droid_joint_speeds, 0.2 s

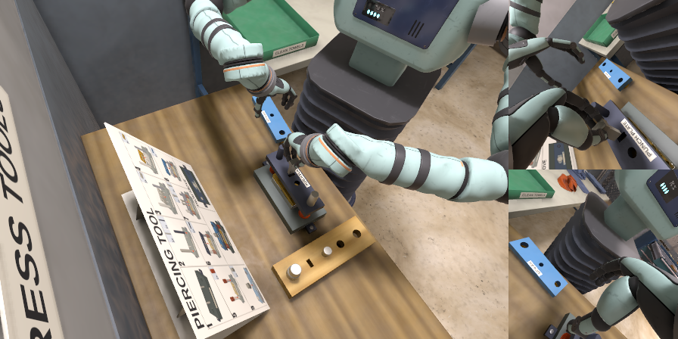R joints 50 43 -46 107 151 -129 -38, 322 -129 190, 0 0 -100, -91 41 0, 65, tips 13 1 104, 20 78 106, 5 78 105. L joints 64 33 -65 92 121 -77 -32, 389 -11 153, 0 -1 -100, 42 91 -1, 9, tips 13 -29 104, 20 -50 105, 5 -50 105. Torso joints 374. Base. Camera 793 112 741, -47 -26 -85, -60 80 9

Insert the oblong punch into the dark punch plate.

[0.00, 0.00, 0.00, 0.00, 0.00, 0.00, 0.00, 0.20, 0.000, 0.000, 0.000, 0.000, 0.000, 0.000, 0.000, 0.000, 0.000, 0.00, 0.00, 0.00, 0.00, 0.00, 0.00, 0.00, 1.00, 0.000, 0.000, 0.000, 0.000, 0.000, 0.000, 0.000, 0.000, 0.000, 0.000, 0.000, 0.000, 0.00]
